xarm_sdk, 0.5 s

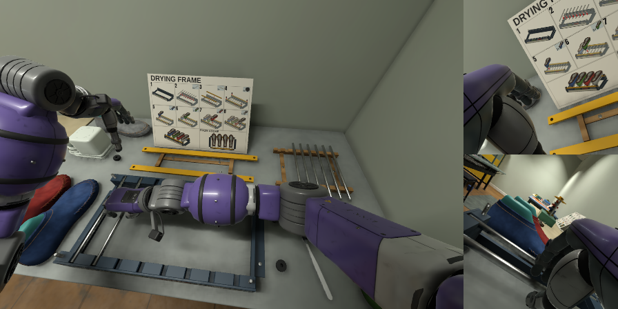R 383 284 66, 13 45 -88, 21 86 47, 20, tips 15 29 125, 23 64 125, 6 64 125, -10 41 64. L 552 250 229, 0 0 -100, -100 0 0, 96, tips 15 12 123, 21 -106 124, 4 -106 125, -12 -107 122. Base. Head -7 49. Camera 147 -10 552, 66 -9 -75, -13 -99 0
right.set_servo_cartesian([383.3, 284.4, 65.8, 151.8, 0.9, 165.9])
right.set_gripper_position(178)
right.move_thumb(15.0, 28.9, 124.9)
right.move_index(23.3, 63.8, 125.3)
right.move_middle(5.9, 64.4, 125.3)
right.move_ring(-9.8, 40.7, 64.4)
left.set_servo_cartesian([551.9, 249.8, 229.4, -179.9, 0.0, -90.0])
left.set_gripper_position(850)
left.move_thumb(15.1, 12.0, 123.1)
left.move_index(21.1, -105.7, 124.2)
left.move_middle(4.0, -106.2, 125.3)
left.move_ring(-12.5, -106.9, 121.5)
base.move(0.0, 0.0, 0.0)
head.move(-7.4, 48.6)

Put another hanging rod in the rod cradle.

right.set_servo_cartesian([384.4, 277.3, 99.8, 152.7, 1.0, 165.9])
right.set_gripper_position(181)
right.move_thumb(15.1, 28.7, 124.9)
right.move_index(23.3, 64.1, 125.2)
right.move_middle(5.9, 64.0, 125.3)
right.move_ring(-9.8, 40.4, 65.9)
base.move(-0.1, 0.2, 0.0)
